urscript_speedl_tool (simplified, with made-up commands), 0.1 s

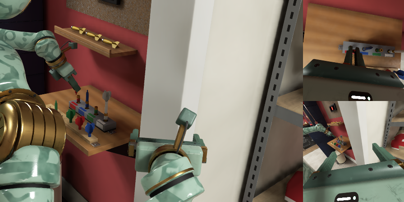R 60 352 644, 1 17 99, 100 0 -1, 110. L -236 520 1287, 45 84 31, 58 0 -82, 8. Base. Camera 616, 4 39 92, 100 -9 0

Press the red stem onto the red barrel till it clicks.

right: speedl(in_tool([0.000, 0.000, 0.000, 0.00, 0.00, 0.00]), a=5)
right: rq_move(0)
left: speedl(in_tool([0.026, -0.023, 0.028, 0.03, 0.00, -0.03]), a=5)
left: rq_move(255)
set_base([0.000, 0.000, 0.00])
